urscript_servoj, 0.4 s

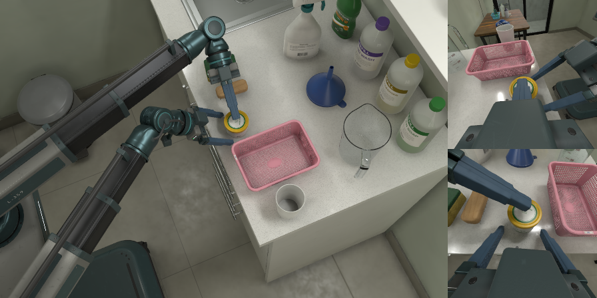R joints -39 108 108 -33 -59 52, 697 203 938, 69 -5 -72, -7 -100 0, 80. L joints 19 154 190 57 -111 -103, 736 205 989, -9 -86 -51, -99 10 0, 0. Torso joints 622. Camera 547 -363 2173, 9 38 -92, 92 -38 -6
servoj([-0.6738, 0.108, 0.108, -0.5776, -1.0360, 0.9094]) # right
rq_move(0) # right
servoj([0.3257, 0.154, 0.190, 0.9955, -1.9349, -1.8000]) # left
rq_move(255) # left
set_torso([0.622])

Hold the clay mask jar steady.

servoj([-0.6602, 0.111, 0.111, -0.5519, -1.0394, 0.8882]) # right
rq_move(19) # right
servoj([0.3234, 0.154, 0.190, 0.9835, -1.9299, -1.8033]) # left
rq_move(254) # left
